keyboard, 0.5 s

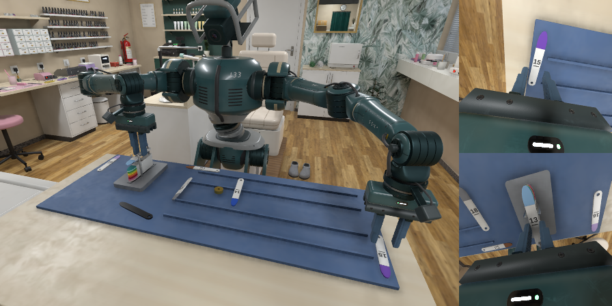R -280 345 743, 0 100 0, -96 0 28, 17. L 329 397 420, 1 100 1, -94 0 34, 30. Base. Camera 442, 0 43 90, 100 0 0

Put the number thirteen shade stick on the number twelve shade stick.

R> f17 x17
